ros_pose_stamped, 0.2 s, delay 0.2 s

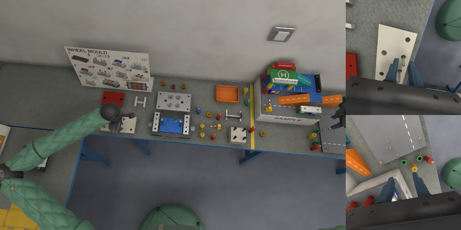R 643 -800 172, 0 0 -100, -96 28 0, 44. L 659 274 67, 0 0 -100, -99 10 0, 24. Base. Camera 280 -7 1248, 35 0 -94, 0 -100 0
right_pose: {position: {x: 0.6434, y: -0.7998, z: 0.1725}, orientation: {x: 0.602, y: -0.799, z: 0.000, w: 0.001}}
right_gripper: {position: 0.0437}
left_pose: {position: {x: 0.6591, y: 0.2740, z: 0.0670}, orientation: {x: 0.670, y: -0.742, z: -0.001, w: 0.000}}
left_gripper: {position: 0.0237}
base: {forward: 0.0000, left: 0.0000, turn_left: 0.000}

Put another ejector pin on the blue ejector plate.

right_pose: {position: {x: 0.6432, y: -0.8000, z: 0.1725}, orientation: {x: 0.602, y: -0.799, z: 0.000, w: 0.001}}
left_pose: {position: {x: 0.6592, y: 0.2734, z: 0.0583}, orientation: {x: 0.670, y: -0.742, z: -0.001, w: 0.000}}
